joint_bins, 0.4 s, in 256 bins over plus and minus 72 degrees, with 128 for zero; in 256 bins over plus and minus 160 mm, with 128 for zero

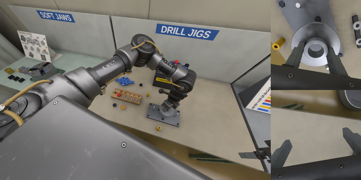R joints 114 72 -122 130 -79 0 115, 362 -441 219, 0 0 -100, -51 86 0, 110. L joints 90 -9 -113 86 -67 2 69, 455 -45 125, 0 -1 -100, 90 -45 0, 47. Torso joints 824. Base. Head 27 54. Camera 116 32 710, 52 27 -81, 45 -89 0

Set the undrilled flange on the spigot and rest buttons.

128 128 128 128 128 128 128 255 121 126 124 120 132 124 123 86 128 128 128 128 128 128
